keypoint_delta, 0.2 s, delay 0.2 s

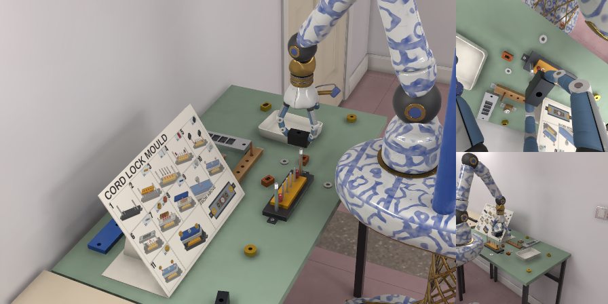R 143 1043 1571, -1 100 -1, -46 -1 -89, 106, tips 0 -111 126, 33 13 148, -33 14 148. Base. Camera 1209, -3 57 82, 100 5 0

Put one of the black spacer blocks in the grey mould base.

R508509515491504478504497506t500499500i479497494m521497495 B500500500
